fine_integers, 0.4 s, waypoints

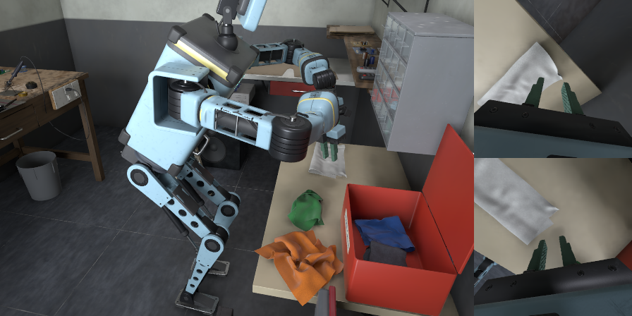R 510 -56 97, 21 9 -97, 78 -62 11, 26. L 524 204 83, 29 -6 -95, 82 53 22, 36. Base. Camera 430 -1146 672, -19 85 -49, 97 22 0
51011,-5605,9749,27906,13709,3634,2592,52429,20435,8332,13977,24853,1327,3576,0,0,0

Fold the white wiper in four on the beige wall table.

52364,-4430,7926,30585,7240,4174,2591,52274,21174,8026,9833,26939,323,3576,-19,-3,0
